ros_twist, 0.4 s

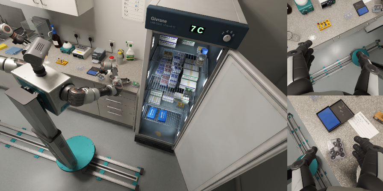R 646 55 83, 16 57 -81, 95 -31 -2, 98, tips 0 -59 145, 23 57 147, 0 57 147, -23 57 147. L 337 593 356, 47 -16 -87, -31 -95 0, 118, tips 0 68 145, 23 -67 147, 0 -67 146, -23 -67 146. Base. Camera -364 -916 1242, 62 26 -74, 48 -87 9

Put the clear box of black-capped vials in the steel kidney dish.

right_twist: {linear: {x: -0.005, y: 0.001, z: 0.010}, angular: {x: -0.12, y: 0.15, z: -0.69}}
right_gripper: {position: 0.101}
right_thumb: {thumb_x: 0.000, thumb_y: 0.000, thumb_z: 0.000}
right_index: {index_x: 0.000, index_y: 0.000, index_z: 0.000}
right_middle: {middle_x: 0.000, middle_y: 0.000, middle_z: 0.000}
right_ring: {ring_x: 0.000, ring_y: 0.000, ring_z: 0.000}
left_twist: {linear: {x: 0.000, y: 0.000, z: 0.000}, angular: {x: 0.00, y: 0.00, z: 0.00}}
left_gripper: {position: 0.118}
left_thumb: {thumb_x: 0.000, thumb_y: 0.000, thumb_z: 0.000}
left_index: {index_x: 0.000, index_y: 0.000, index_z: 0.000}
left_middle: {middle_x: 0.000, middle_y: 0.000, middle_z: 0.000}
left_ring: {ring_x: 0.000, ring_y: 0.000, ring_z: 0.000}
cmd_vel: {linear: {x: 0.000, y: 0.000}, angular: {z: 0.000}}
